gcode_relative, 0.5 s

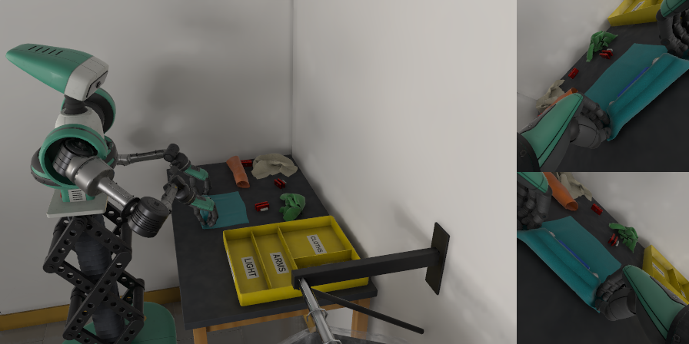R 409 -33 21, 2 2 -100, 98 19 2, 4, tips 15 37 124, 21 56 126, 4 57 125, -13 57 122, -27 59 109. L 411 180 21, 2 1 -100, -99 17 -2, 4, tips 15 -37 124, 21 -56 125, 4 -56 126, -13 -57 122, -27 -59 109. Base. Camera 329 -1633 1069, 16 87 -47, 98 -19 -3

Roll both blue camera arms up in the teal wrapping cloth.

T1 G91 G1 X0.4 Y0.6 Z-3.1 A0.0 B0.0 C0.0 S4.1
T2 G91 G1 X0.3 Y-0.4 Z-2.7 A-0.2 B0.1 C0.2 S4.1
